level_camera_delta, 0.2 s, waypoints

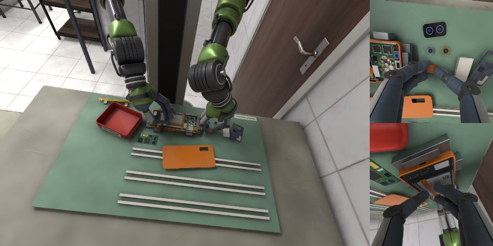R -2 495 354, 62 77 -12, 32 -11 94, 8, tips 0 -13 145, 12 12 147, -12 12 147. L 160 518 342, -2 100 0, 100 2 -8, 9, tips 0 14 145, 12 -13 146, -12 -13 146. Base. Camera 1388, 10 82 57, 99 -13 0

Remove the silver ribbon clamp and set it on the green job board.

R500510503500499501504t500500500i500507504m500500500 L500500500500499499502t500501500i500499500m500499500 B500501500
